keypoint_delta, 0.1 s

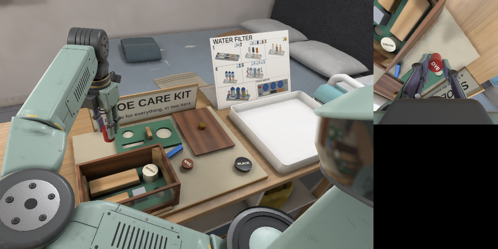R -200 462 504, 0 100 0, -93 0 36, 30. Base. Camera 1458, 4 65 76, 100 -6 0

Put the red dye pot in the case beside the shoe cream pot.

R531478473499500507506501490 B500500500
